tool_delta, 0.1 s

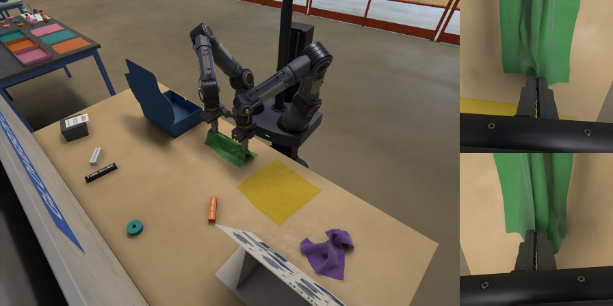R -121 793 975, 0 100 0, -69 0 -73, 2. L 16 795 843, 0 100 1, 68 -1 73, 2. Base. Camera 1675, -4 70 71, 100 6 0

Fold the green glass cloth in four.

R500496479500500500498 L500504480501500501498 B500500500
